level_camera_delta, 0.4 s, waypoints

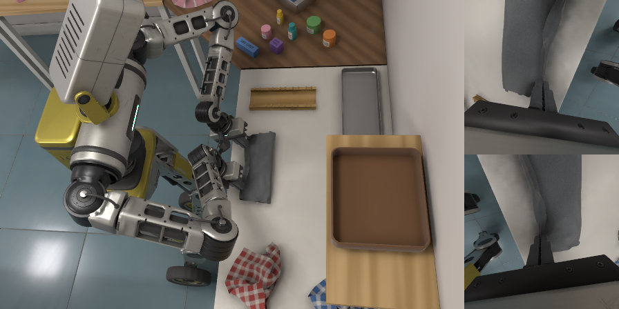R -188 1201 517, 37 93 -5, 92 -38 -10, 2. L -171 1200 666, 38 92 -4, -92 38 10, 2. Base. Camera 1222, -15 88 46, 98 17 0

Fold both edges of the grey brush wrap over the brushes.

R499500500500500501515 L499500500500501501515
